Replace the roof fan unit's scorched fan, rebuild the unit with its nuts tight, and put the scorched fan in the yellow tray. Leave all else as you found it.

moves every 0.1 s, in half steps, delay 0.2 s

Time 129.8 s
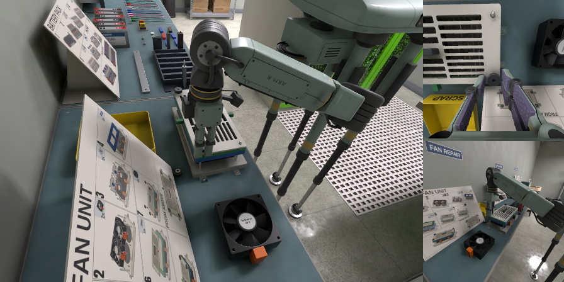C544 R504598346500600500532500405031e589567355

R501498502500380500500
R501498502500374500500e511456520
R498498501500374500500e504476511
R498498501500374500500e500486506
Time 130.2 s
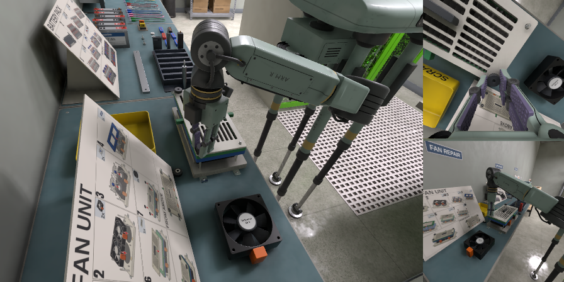C544 R504598346500600500589500454024e591561357

R499498503500372500500e497502499
R499498503500374500500e498496501
R499498503501372502500e499504498
R497498503501374502500e501496502
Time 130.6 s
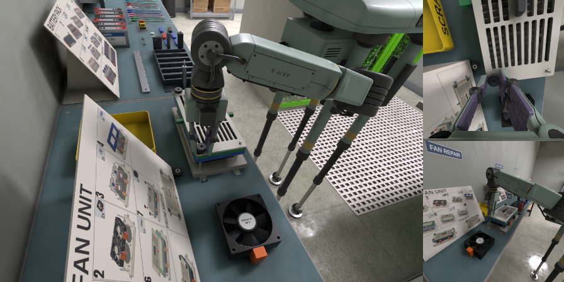C544 R505598346500600499592500539023e591559358

R497498503501376502500e497504499
R497498503501374502500e498498501
R496498501501372502500e497506497
R496498501501372502500e498496501
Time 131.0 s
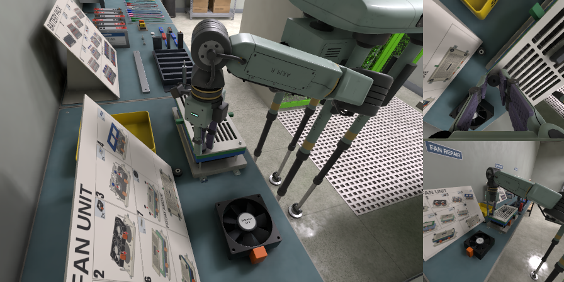C544 R505598346501600500528500596023e591559358

R494498502501372502500e497504497
R494498502501372502500e498498501
R494498502501372502500e497504499
R494498502499374503500e501498502
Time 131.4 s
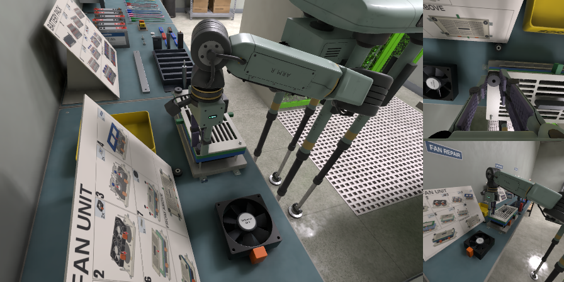C544 R505598346501600500442500582023e591559358

R494498500498376501500e499506496
R496498499499372503500e500496500
R496498499501372502500e499504498
R496498499501372502500e499496503
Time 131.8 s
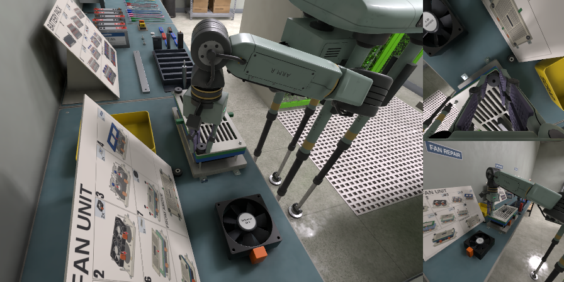C544 R505598346501600500400501507023e591559358

R496498499500372500500e497504499
R496498499498374501500e499494503
R496498499498372501500e501496502
R497498499500382500500e501496502
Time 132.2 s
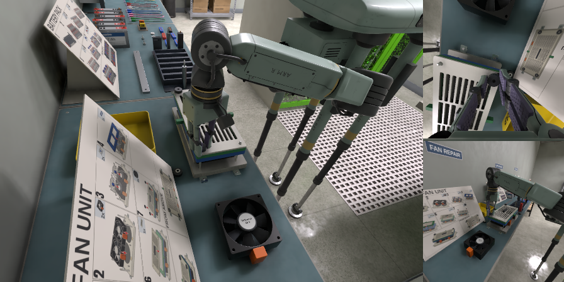C544 R505598346500600500433501426023e591559358

R497498499500420500500
hold
hold
hold
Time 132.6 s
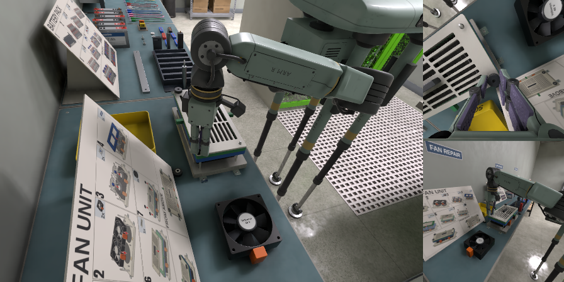C544 R505598346500600500483500401023e591558359

R497498499498546501510
R497498499499592503508
R497498499500616500500
R500500500500620500500
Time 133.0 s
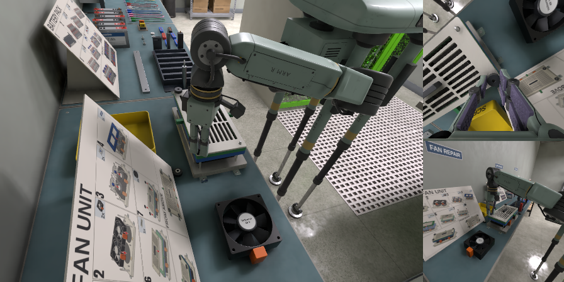C544 R504597346500600500455500411029e591560357

R500502500500618500500e498514494
R502502499500618500500
R502500499500620500500e501494502
R500500500500618500500
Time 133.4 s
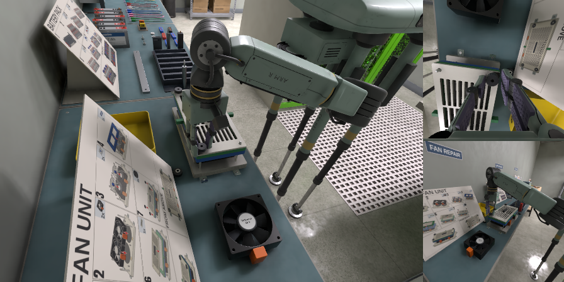C544 R504598346500600500403500474031e590565356

R500498500500618500500e501494502
R500500500500616500500e498498501
R500500500498618501500e500500500
R500500500498620501500e500500500
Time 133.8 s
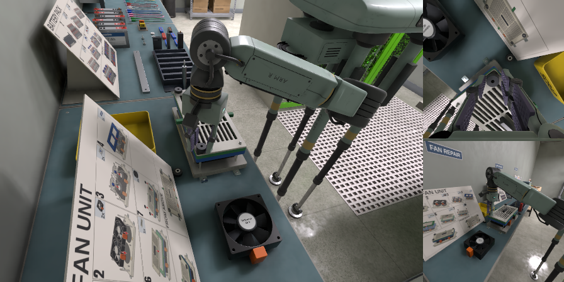C544 R504597346500600501415500553031e590564356

R500500500500620500500
R500500500500618500500e501496502
R498502501500618500500e501498502
R500500500500618500500e501492504
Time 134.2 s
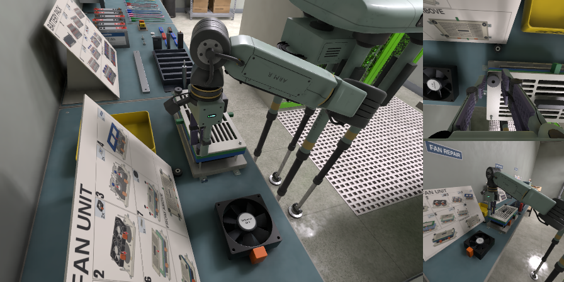C544 R504598346500600500484500599031e589565355

R500500500500616500500e500500500
R500500500500616500500e499504498
R500500500500618500500e500498500
R500500500500618500500
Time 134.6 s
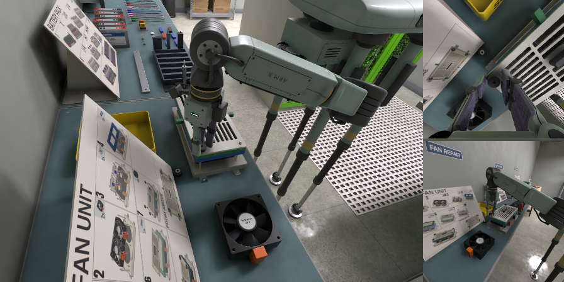C544 R504598346500600500562500578031e590565356

R500500500500620500500e503496501
R500500500500618500500
R500498500500620500500e503494503
R500500500500612500500e501496502
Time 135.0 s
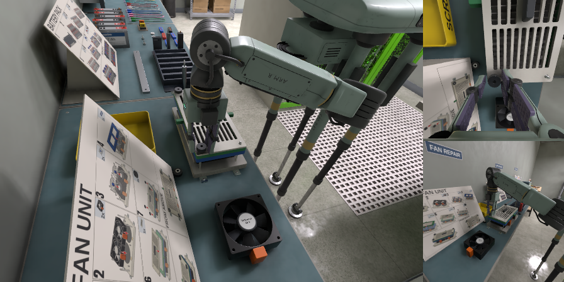C544 R504597346500600500600500507031e590565355

R500500500500572500500
R500500500500528500500
hold
R500500500
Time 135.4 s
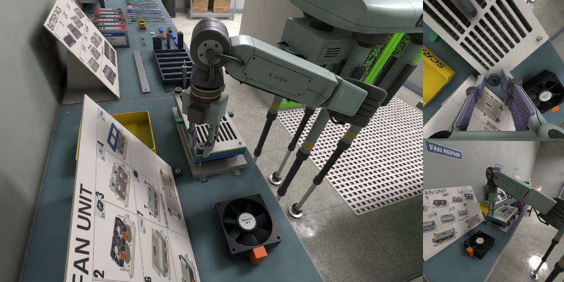C544 R504598346500600500590500456031e590565355

R500500500500492500487
R500500500500454500500
R500500500500412500500
R500500500500386500500
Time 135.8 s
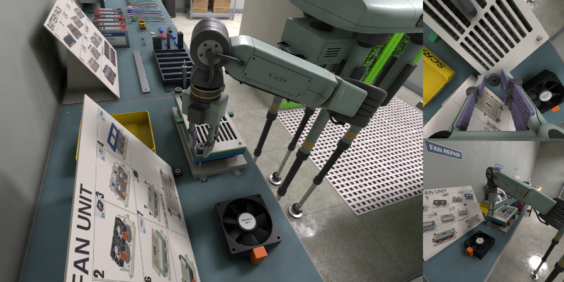C544 R504598346500600500594500466027e590564356

R499498503500384500500e503482508
R499498503500384500500
R499498503500380500500e499494503
R499498503500380500500e498498501
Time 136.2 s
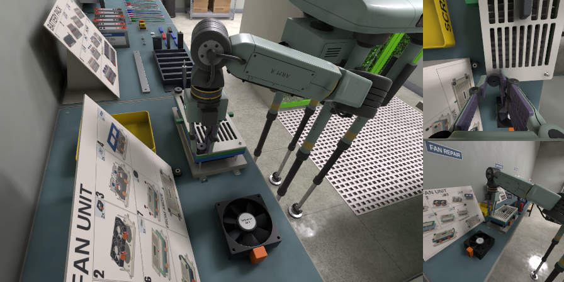C544 R505598346500600500589500545023e591559358

R497498503501382502500e497506497
R497498503501384502500e500500500
R496496501501382502500e498498501
R496496501501382502500e500500500
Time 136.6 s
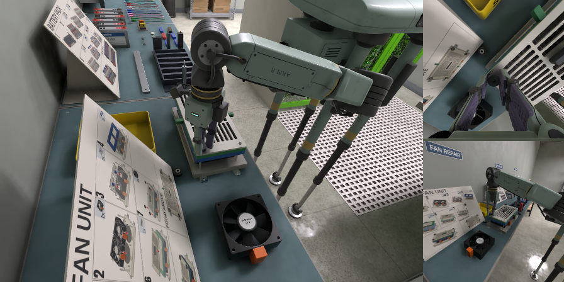C544 R505598346501600500526500597023e591559358

R496496501501382502500e497500499
R494496502500384500500e497502499
R494496502498382501500e496496501
R494496502499382503500e500502500
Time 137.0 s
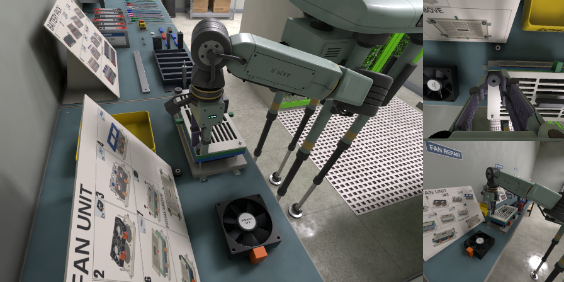C544 R505598346501600500447500585023e591559358

R496496501499382503500e503498501
R496496499499382503500e499502498
R496496499499380503500e498498501
R496496499499382503500e497502499
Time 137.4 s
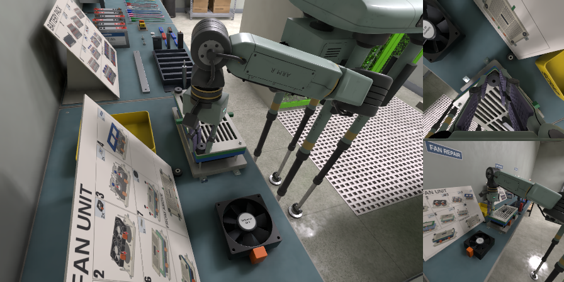C544 R505598346501600500401501517023e591559358

R496496499500382500500e498498501
R496494499500380500500e497502499
R496494499498382501500e499494503
R497496499498380501500e501492504
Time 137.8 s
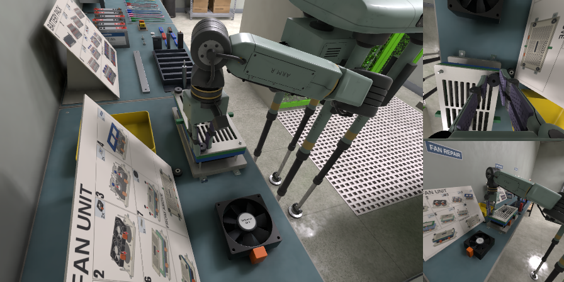C544 R505597346500600501421501439023e591559358

R497498499499392503500e503496501
R497500499501428502500
R497500499500470500500
hold
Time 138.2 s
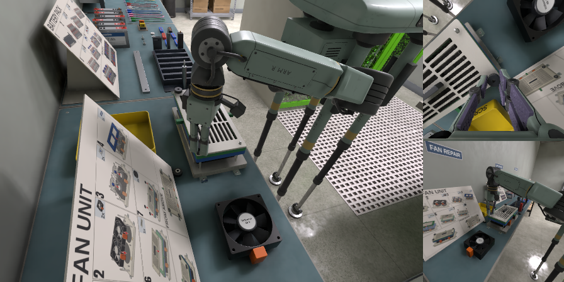C544 R504597346500600500480500402023e591558358

hold
R489478506501518502490
R476458516501538502500
R447458538498566501500
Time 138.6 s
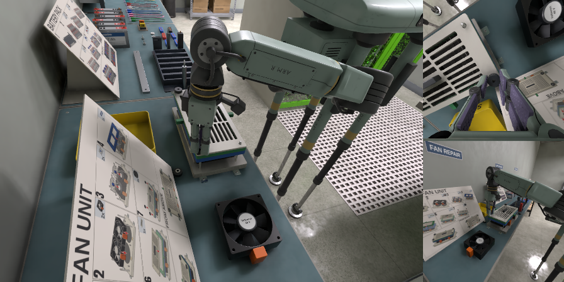C544 R504596346500600500480500402023e590558358

R421472560498588501500
R402488573500604500500e395516495
R395496577500610500500e386520500
R393502578500610500500e384522507
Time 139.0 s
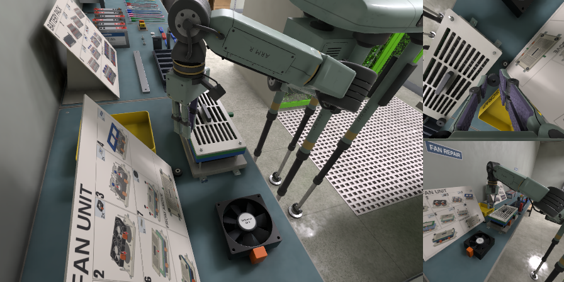C544 R490589357500600500430500428023e575558358

R397504576498608501500
R395508579501608502500
R394512579501610502500
R395516577501612502500
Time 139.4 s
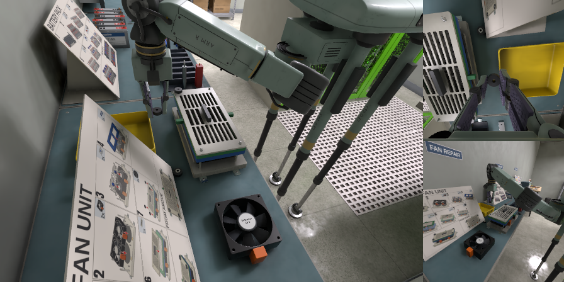C544 R468590373501600500400501497023e551561361

R398522574499610503500
R399532576499610503500e408504558
R400540573499608503500
R407554569501610502500
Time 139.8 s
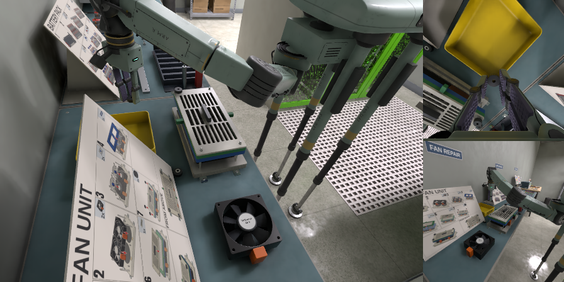C544 R449593387501600500421501561023e534564368

R415570562501608502500
R433586547501602502500
R453588530501590502500
R477576514501568502500
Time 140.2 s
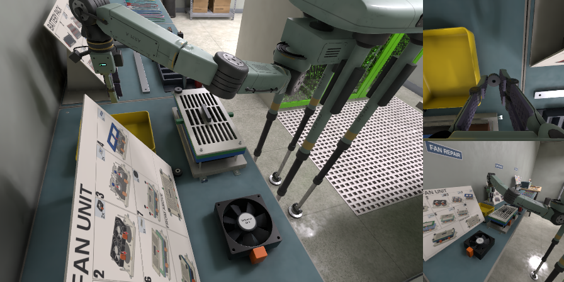C544 R430607401501600500493500600023e514571383

R491554503501544502500
R497534499501522502500
R499524498
R500514500
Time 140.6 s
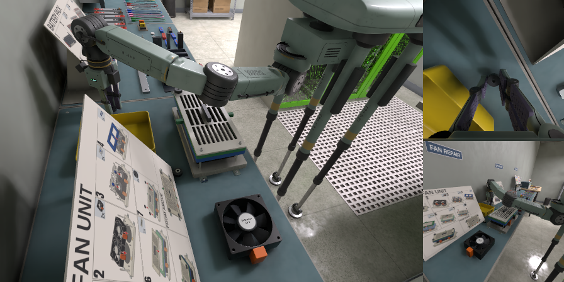C544 R426620403500600500529500596023e512577382

hold
hold
R500502500500500500518
hold
hold
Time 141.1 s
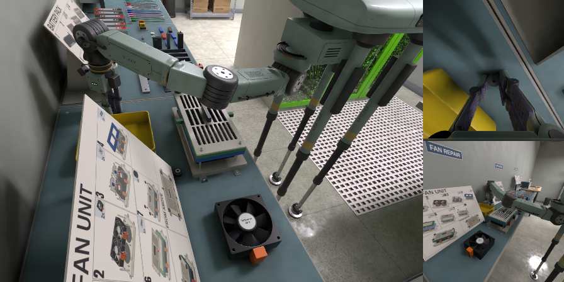C544 R426621403500600500529500596023e512578382

hold
hold
hold
R504480501
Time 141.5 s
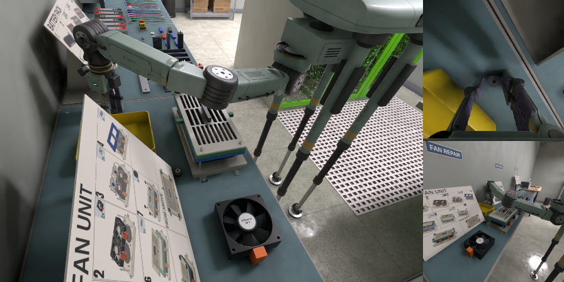C544 R426622403500600500529500596041e512578382

R509444501
R525410504
R549392507
R568404509500514500500
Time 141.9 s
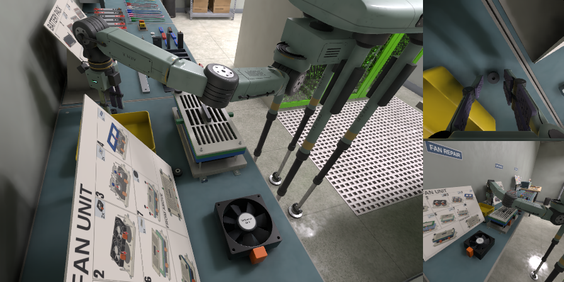C544 R428615403500600500529500596041e513573382

R577424508500540500500e553454468
R572452508499570498500e553464468
R564470508499598498500
R558482508501616497500
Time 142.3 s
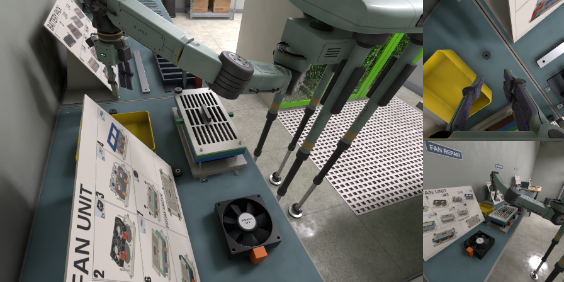C544 R441597405499600499546501589041e524564376

R555488507501622497500e538494475
R554490505499622498500e539492477
R557490506499622498500e544484479
R558492508501622497500e539498477
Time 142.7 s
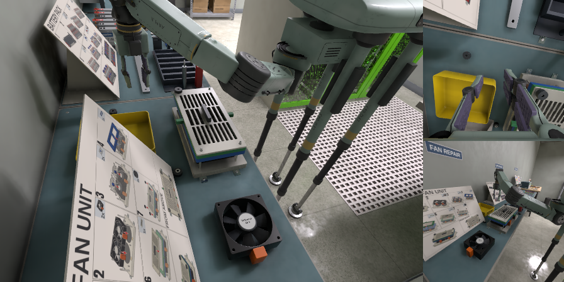C544 R453593407500600499596501529041e531563371

R555494507501622497500e539494479
R555496507502620499500e539502477
R558498508500624500500e544490481
R558498508500622500500e540500480
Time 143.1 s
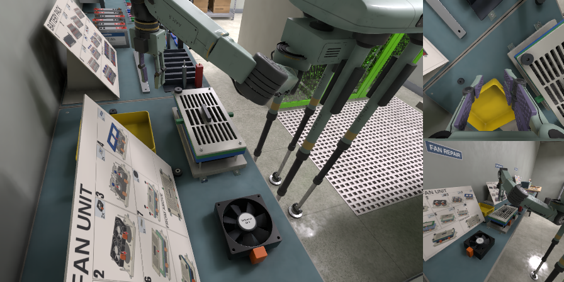C544 R465591409500600500584500446041e540562366

R557502506499624498500e539500483
R551508506499614498500e525518481
R544516506499606498500e522520482
R531520504499582498500e519512487
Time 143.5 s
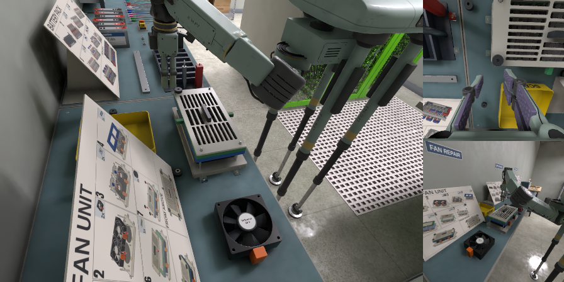C544 R477591410499600500514500401041e548562362

R518526503499558498500e513514489
R506526500502532499500e504518492
R500524500502514499500
R500516500
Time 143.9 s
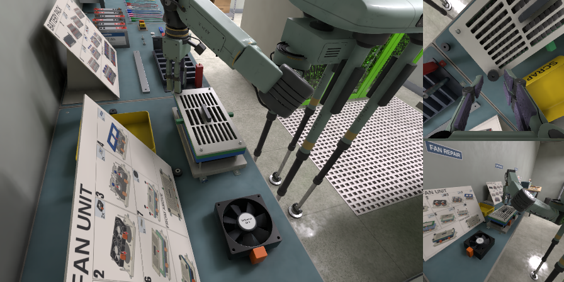C544 R482596411499600500462500407041e550566360

R500508500
hold
hold
hold
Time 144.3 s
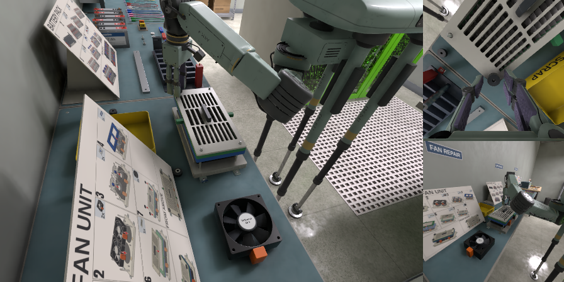C544 R482598411500600500459500409041e550567359

R500500500500500500468
R500500500500492500500
R500500500500450500500
R500500500500404500500
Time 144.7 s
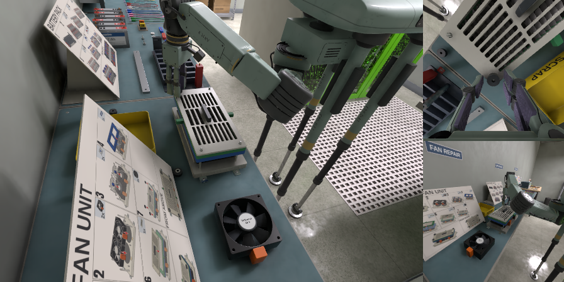C544 R482598411500600500460500408035e550567359

R502498499500380500500e530444513
R501498497500374500500
R500498500500372500500e516466511
R500498500500372500500e506482506
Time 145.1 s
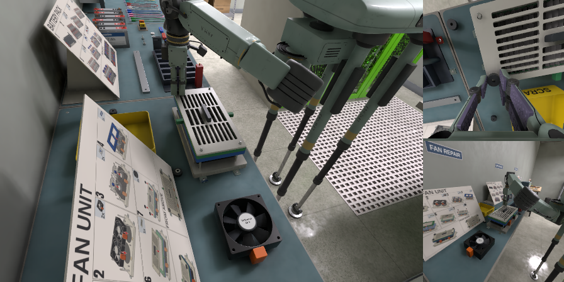C544 R482599411500600500534500406023e556558361

R500498500502372499500e503490503
R500498500502374499500e500498500
R500498500502374499500e497504499
R501498502500372500500e498500501
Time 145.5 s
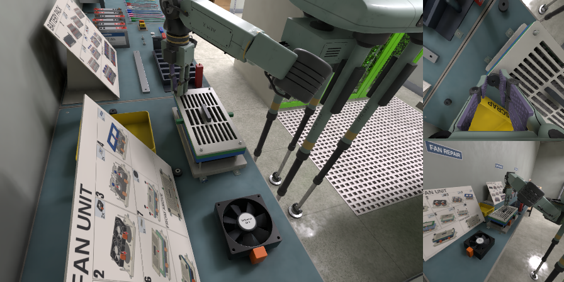C544 R482599410500600500594500467023e557555362

R499498503500372500500e498502501
R499498503500374500500e496506499
R499498503500374500500e500500500
R498498501501376502500e500498500
